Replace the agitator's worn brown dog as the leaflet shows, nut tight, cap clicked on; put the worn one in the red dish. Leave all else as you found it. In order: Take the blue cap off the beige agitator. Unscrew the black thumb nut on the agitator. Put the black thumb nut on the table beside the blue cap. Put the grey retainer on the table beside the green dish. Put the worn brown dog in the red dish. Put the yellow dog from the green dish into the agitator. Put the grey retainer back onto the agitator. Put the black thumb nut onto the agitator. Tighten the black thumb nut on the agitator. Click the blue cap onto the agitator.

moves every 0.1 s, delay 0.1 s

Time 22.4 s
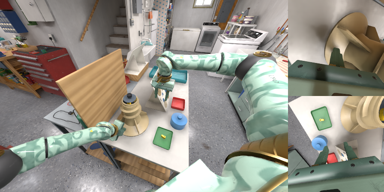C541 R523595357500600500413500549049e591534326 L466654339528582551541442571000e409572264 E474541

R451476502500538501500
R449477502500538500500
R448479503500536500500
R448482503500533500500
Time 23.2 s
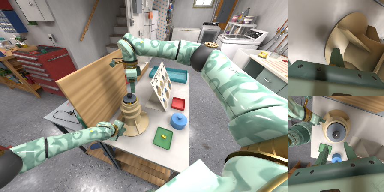C541 R485581358500600499485501599049e553529334 L466654338528582551541442571000e409572264 E474541

R490514501500506501500
R497513500
R500508500
R500504501
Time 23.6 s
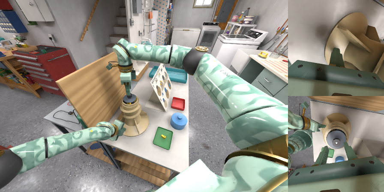C541 R479586359500600499495501600049e547532334 L466654338528582551541442571000e409572264 E474541

hold
hold
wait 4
R500505500500500500492
R501511500
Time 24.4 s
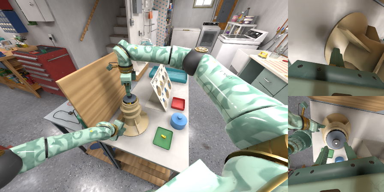C541 R478587359500600500495500600049e547533334 L466654339528582551541442571000e409572264 E474541

R501513500
R500512500
R500510500
R500508500
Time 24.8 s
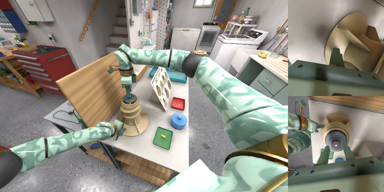C541 R479592359500600499495501600041e547536335 L466654338528582551541442571000e409572264 E474541

R500505500
R500503500
hold
hold
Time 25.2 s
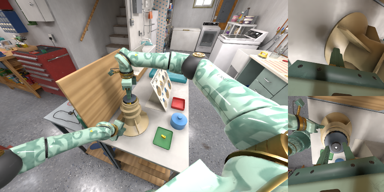C541 R479595359500600499495500600041e547537335 L466654338528582551541442571000e409572264 E474541

R500500500
hold
R500500500501500500460
R500500500501500500460
R500500500500500500470
hold
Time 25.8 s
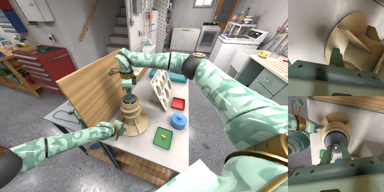C541 R479595359500600500495500600029e547537335 L466654338528582551541442571000e409572264 E474541

R500500499500496500500
R500500499500478500500
R500500499500458499500
R500500499500448499500
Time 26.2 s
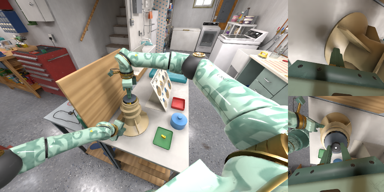C541 R479595359499600500482500598029e547537335 L466654338528582550541442571000e409572264 E474541

R500500499500445499500
R500500499500445499500
R500500499500445499500
R500500499500445499500
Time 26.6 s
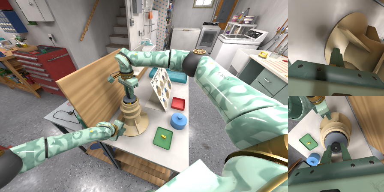C541 R479595359499600500419500558029e547534335 L466654338528582550541442571000e409572264 E474541

R501500499500445499500
R501500499501445499500
R501500499501446499500
R501500499500445499500
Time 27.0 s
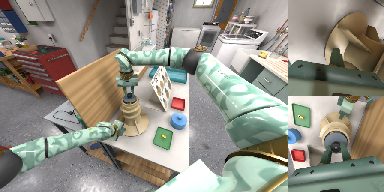C541 R479595359499600500400499493029e547532334 L466654338528582550541442571000e409572264 E474541

R501500499500445499500
R501500499500445499500
R501500499501445499500
R501500499501445499500
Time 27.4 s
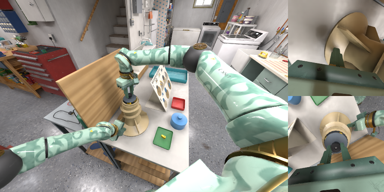C541 R478595359499600500435499424029e546530334 L466654338528582550541442571000e409572264 E474541

R501500499501445499500
R501500499501445499500
R501500500501445499500
R501500500501446499500
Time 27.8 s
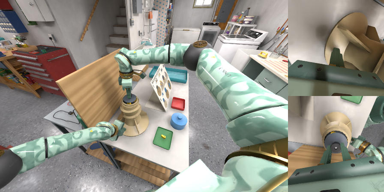C541 R478595359499600499519500402029e546528334 L466654338528582550541442571000e409572264 E474541

R501500500501446499500
R501500500501445499500
R501500500501445500500
R501500500501445500500
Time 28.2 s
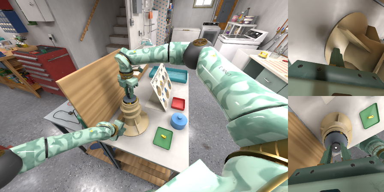C541 R478595359500600499577500436029e545526333 L466654339528582551541442571000e409572264 E474541

R501500500501446500500
R501500500501446500500
R501500500501449500500
R501500500501467500500
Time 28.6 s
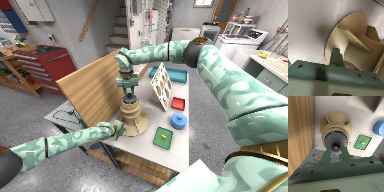C541 R479594359500600499598500519029e545525333 L466654338528582551541442571000e409572264 E474541

R500500500501488500500
hold
hold
R500500500501500500513
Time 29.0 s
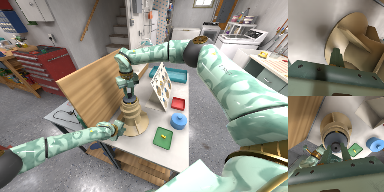C541 R479594359500600499588500547029e545525333 L466654338528582551541442571000e409572264 E474541

hold
hold
hold
R500499500500512500500
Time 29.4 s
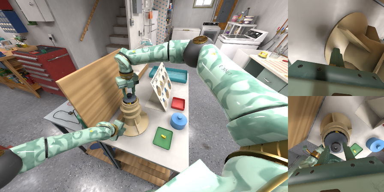C541 R479595359500600500588500547042e545525333 L466654338528582551541442571000e409572264 E474541

R500499500500533500500
R500500500500548501500
R500500500500553501500
R501500500500554500500
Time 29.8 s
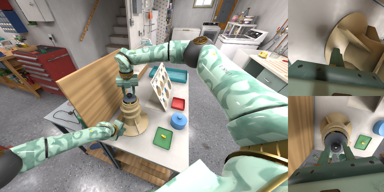C541 R479595359500600500600500499042e545525333 L466654339528582551541442571000e409572264 E474541

R500500500500554500500
R500500500500554500500
R500500500500554500500
R500500500500554501500
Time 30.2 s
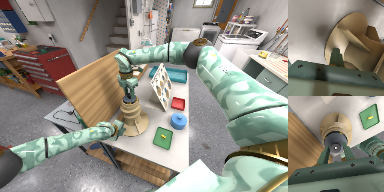C541 R479594359500600500570500429042e545526333 L466654338528582551541442571000e409572264 E474541

R500499500501554501500
R500499500500554500500
R500500500500554500500
R500500500500554500500
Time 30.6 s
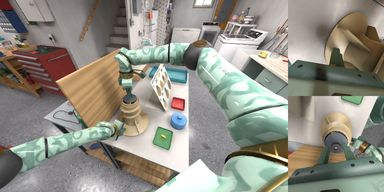C541 R479594359500600500509500400042e545528334 L466654339528582551541442571000e409572264 E474541

R501500500500554500500
R500500500500555500500
R500500499501555500500
R500499499501554500500
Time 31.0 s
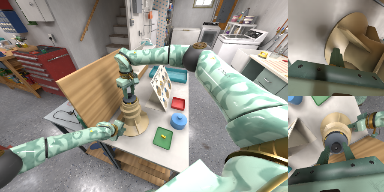C541 R479594359500600500428500430042e546529334 L466654338528582551541442571000e409572264 E474541

R500500500500553501500
R500500500500554501500
R500500500500554500500
R500500499500554500500
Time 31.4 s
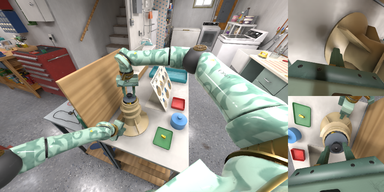C541 R479595359500600500400500491042e546531334 L466654338528582551541442571000e409572264 E474541

R500500500500554500500
R500500500500554500500
R500499500500554500500
R500500499500554500500
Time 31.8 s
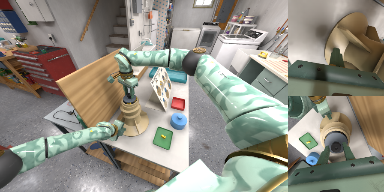C541 R479594359500600500430500571042e547533334 L466654338528582551541442571000e409572264 E474541

R500500500500554500500
R500500500500554501500
R500500500500554501500
R500500500500542500500
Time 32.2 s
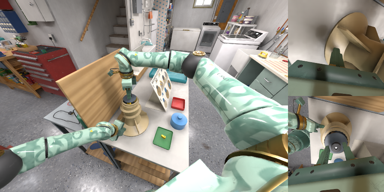C541 R479594359500600500501500600042e547536335 L466654338528582551541442571000e409572264 E474541

R500499500500521500500
hold
R501500500500500500500
hold
R500500500500500500460
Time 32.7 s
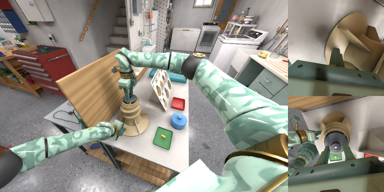C541 R479594359500600500529500596042e547537335 L466654339528582551541442571000e409572264 E474541

R500500499500500500460
R500500500500500500470
R500500500
R500500500500488500500
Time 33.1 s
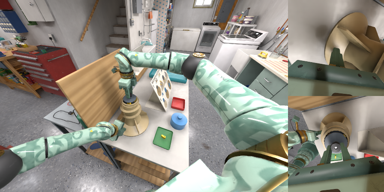C541 R479594359500600500530500596029e547538335 L466654338528582551541442571000e409572264 E474541

R500500500500467500500
R500500500500452500500
R500500500500446499500
R500500499500446499500
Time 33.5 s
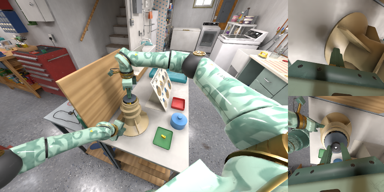C541 R479594359500600500480500598029e547536335 L466654339528582551541442571000e409572264 E474541

R500500499500446499500
R500500499500446499500
R500500499500446499500
R500500499500446499500
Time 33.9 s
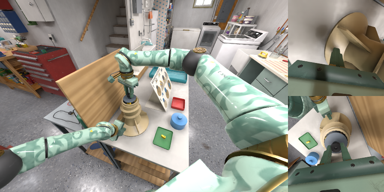C541 R479594359500600499416500555029e547533334 L466654338528582550541442571000e409572264 E474541

R500500499501446499500
R501500499501446499500
R501500499500446499500
R501500499500446499500
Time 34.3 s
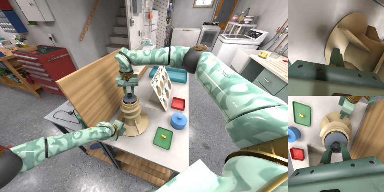C541 R479594359500600500401500489029e546531334 L466654338528582550541442571000e409572264 E474541

R501500499500446499500
R501500499500446499500
R501500499500446499500
R501500499501446499500
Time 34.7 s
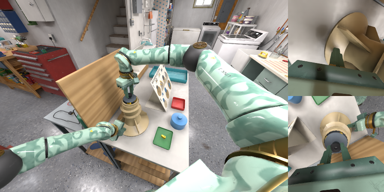C541 R478594359500600500445499417029e546529334 L466654338528582550541442571000e409572264 E474541

R502500499501446499500
R502500499501445499500
R502500499501446499500
R502500499501446499500
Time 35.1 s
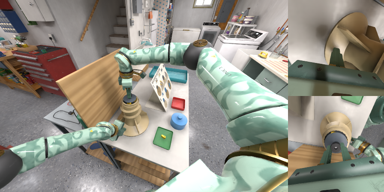C541 R479594359500600500520500402029e546527333 L466654338528581550541442571000e409572264 E474541

R502500500501446499500
R501500500501446499500
R501500500501446499500
R501500500501446500500
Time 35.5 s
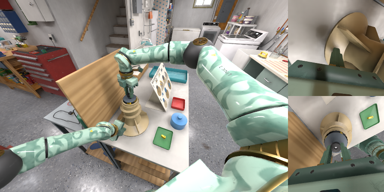C541 R478594359500600500583500444029e545526333 L466654339528582551541442571000e409572264 E474541

R501500500501445500500
R501500500501446500500
R501500500501446500500
R501500500501457500500
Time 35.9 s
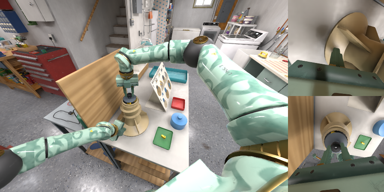C541 R479594359500600500598500520029e545525333 L466654338528582551541442571000e409572264 E474541

R500500500501479500500
R500500500501494500500
hold
hold
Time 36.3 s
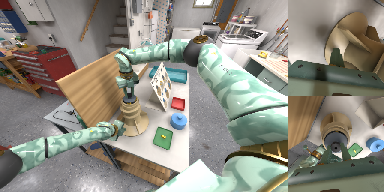C541 R479594359500600500588500547029e545524333 L466654338528582551541442571000e409572264 E474541

R500500500501500500513
hold
hold
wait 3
R500499500500512500500
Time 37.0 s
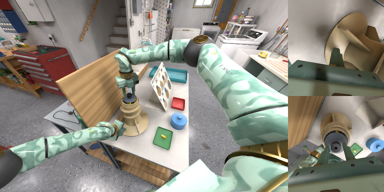C541 R479594359500600500588500547042e545524333 L466654338528582551541442571000e409572264 E474541

R500499500500533500500
R500500500500548500500
R500500500500553500500
R501500500500554501500
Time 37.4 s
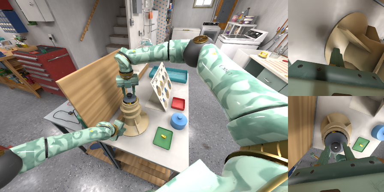C541 R479594359500600500600500509042e545525333 L466654338528582551541442571000e409572264 E474541

R500500500500554501500
R500500500500554500500
R500499500500554500500
R500500500500554500500
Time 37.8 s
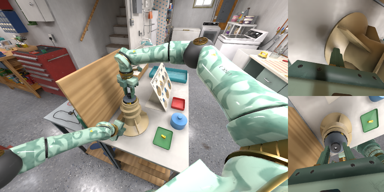C541 R479594359500600500577500436042e545526333 L466654338528582551541442571000e409572264 E474541

R501500500500554500500
R500500500501554500500
R500499500501554501500
R500500500500554501500
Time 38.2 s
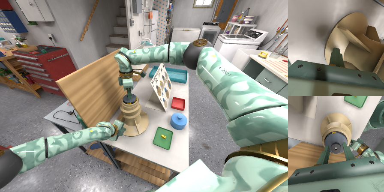C541 R479594359500600500509500400042e545527333 L466654338528582551541442571000e409572264 E474541

R500500500500554500500
R500500499500555500500
R500500499500554500500
R500500500500554500500
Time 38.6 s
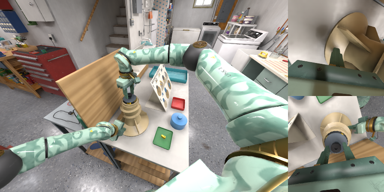C541 R479594359500600500436500423042e546529334 L466654338528582551541442571000e409572264 E474541

R500499500500554500500
R500500500500554500500
R500500500500554500500
R500500500501554500500
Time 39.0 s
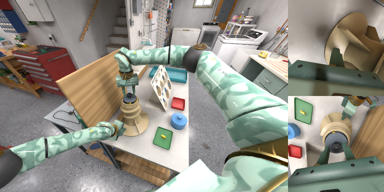C541 R479594359500600499400500491042e546530334 L466654338528582551541442571000e409572264 E474541

R500500500501554500500
R500500500500554500500
R500500499500554501500
R500499500500553501500
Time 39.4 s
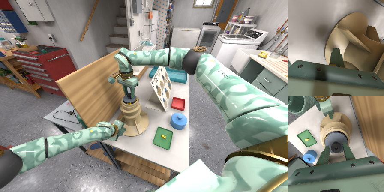C541 R479594359500600500424500565042e546533334 L466654339528582551541442571000e409572264 E474541

R500500500500554500500
R500500500500554500500
R500500500500554500500
R501500500500542500500
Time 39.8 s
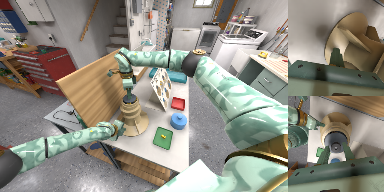C541 R478594359500600500491500600042e547535335 L466654338528582551541442571000e409572264 E474541

R500500500500521500500
hold
hold
hold
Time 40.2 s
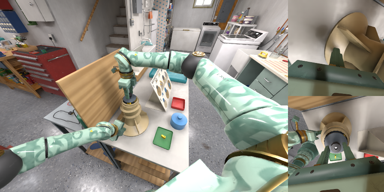C541 R479594359500600500530500596042e547537335 L466654338528582551541442571000e409572264 E474541

R500499500500500500460
R500499500500500500460
R500500500500500500464
hold
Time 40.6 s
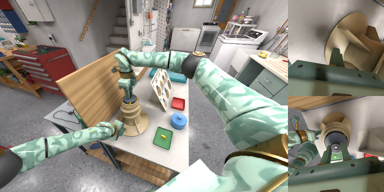C541 R479594359500600500529500596029e547536335 L466654338528582551541442571000e409572264 E474541

R500500500500488500500
R500500500500467500500
R500500499500452500500
R500500499500447500500
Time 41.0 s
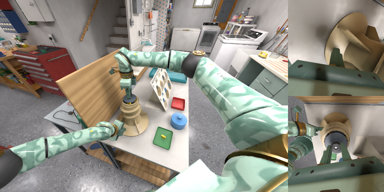C541 R479594359500600500499500600029e547536335 L466654339528582551541442571000e409572264 E474541

R500500499500446500500
R500500499500446500500
R500500499500446499500
R500500499500446499500
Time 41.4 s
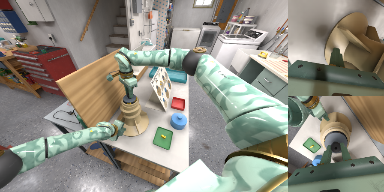C541 R479594359500600500429500570029e547533334 L466654338528582550541442571000e409572264 E474541

R500500499500446500500
R501500499500446499500
R501500499500446499500
R501500499500446499500
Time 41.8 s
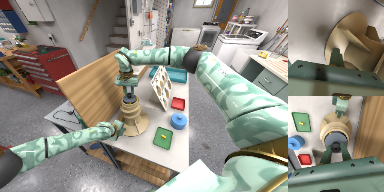C541 R479594359500600500400500510029e546531334 L466654338528582550541442571000e409572264 E474541

R501500499500446499500
R501500499500446499500
R501500499500445499500
R501500499500446499500
